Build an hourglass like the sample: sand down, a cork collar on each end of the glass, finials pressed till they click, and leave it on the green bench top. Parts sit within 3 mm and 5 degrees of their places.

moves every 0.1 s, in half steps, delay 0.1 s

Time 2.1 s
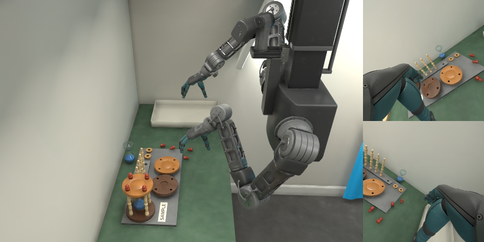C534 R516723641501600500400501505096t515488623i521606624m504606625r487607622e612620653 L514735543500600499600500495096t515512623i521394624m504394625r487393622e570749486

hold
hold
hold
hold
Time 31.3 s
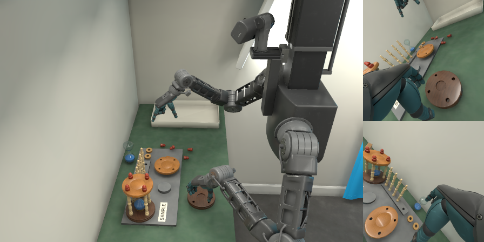C534 R478730598500600500404500471072t515488623i515605624m506544574r490540566e568731638 L521775511500600500574500432066t515493624i521413626m504412625r488412622e584735415

R472560489500498500500t500511501i500484496 L499462440500514500500
R463574488t500512499i500485487 L499452428500516500500
R456588489500496500500t500510494i501488485 L499448424500518500500
R451598489t500512487i500496493 L499448419500518500500
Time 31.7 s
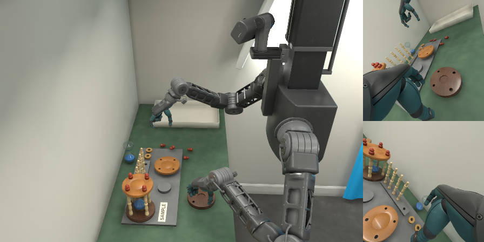C534 R472742597500600500405500470049t515500624i515585619m506544574r490540566e569734636 L521767500500600500567500426066t515493624i521413626m504412625r488412622e583724404

R450604488500498500500t501511484i501497495 L499450424500518500500
R450606491499496502500t499505491i500498498 L500454431500516500500
R450604499499496502500t500504495i500499499 L498464446500512500500
R454602509t499505499i500496499m500500499r500500499 L500476463501508498500
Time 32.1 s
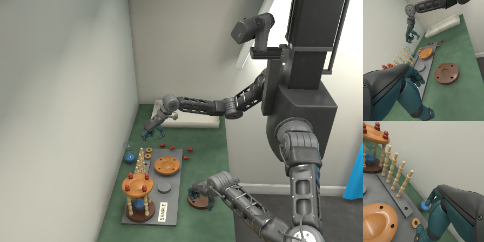C534 R462765594500600500406500467031t516514609i516578609m506544574r490540566e567737629 L520756483499600500556500417066t515493624i521413626m504412625r488412622e585696390

R461588524502498501500t500502497i500500499m499500500r500500499 L499488481501504498500
R470572534t500504500i501495497m500500499r500500499
R482556529499498502500t501499499i500501500m500500501r500500501
R491542516r500500501
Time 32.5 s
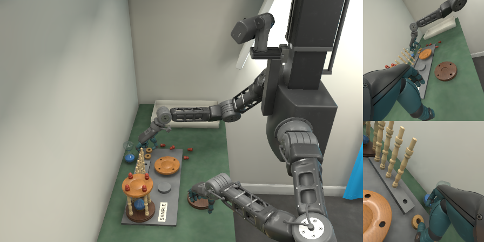C534 R453786600501600500406501465026t515518608i516575607m506544574r490540565e562737624 L520752478500600500553500415066t515493624i521413626m504412625r488412622e585685388

R497524505
Ri500501500
R500500500
hold
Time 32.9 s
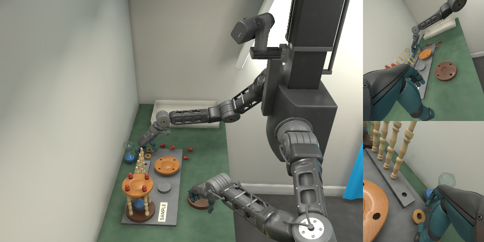C534 R452790601500600500406500465028t516517607i516577608m506544575r490540566e562737624 L520752478500600500553500415066t515493624i521413626m504412625r488412622e585685388

hold
R501504498
R503506495
R506508494
R506508494
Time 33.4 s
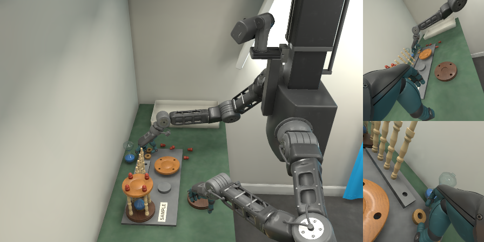C534 R453791600500600500406500465028t516517607i516577608m506544575r490540566e563738623 L520752478500600500553500415066t515493624i521413626m504412625r488412622e585685388

R502508497
R501510498
R499510502
R499510502
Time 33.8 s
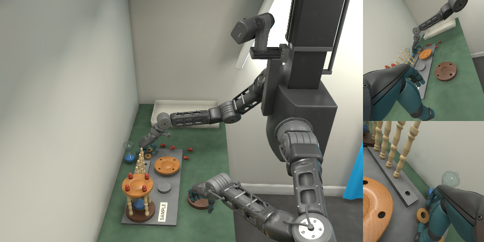C534 R453793600500600500406500465028t516517607i516577608m506544575r490540566e563738623 L520752478500600500553500415066t515493624i521413626m504412625r488412622e585685388

R499510502
R499510502
R498510503
R498508503
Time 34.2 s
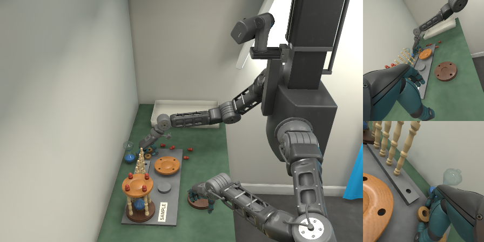C534 R453795600500600500406500465028t516517607i516577608m506544575r490540566e563738623 L520752478500600500553500415066t515493624i521413626m504412625r488412622e585685388

R500500500
hold
hold
hold
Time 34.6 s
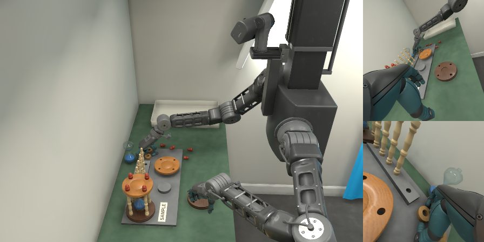C534 R453796600500600500406500465028t516517607i516577608m506544575r490540566e563738622 L520752478500600500553500415066t515493624i521413626m504412625r488412622e585685388

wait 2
R500498500
R500496500t500506499i501494500
R500496500t500507500i500498500m500500499
Rt500504499i500497499m500500498r500500498
R500498500t501508500i500495500m500500499r500500499
